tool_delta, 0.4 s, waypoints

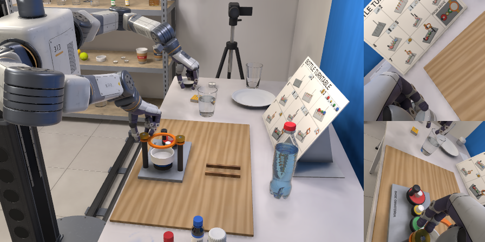R -118 546 959, -1 100 0, 59 0 80, 35, tips 14 22 124, 24 72 125, 6 72 125, -10 41 59, -22 40 54. L 24 537 1322, 0 100 0, -96 0 28, 14, tips 15 -26 124, 15 -68 126, 6 -43 74, -9 -40 66, -21 -39 59. Camera 689, 0 46 89, 100 0 0

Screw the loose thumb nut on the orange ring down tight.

R499501499500500483499t500499500i500500500m500501500r500499505l500499503 L500499500500500501499t500499500i501501500m500500499r500500499l501500499
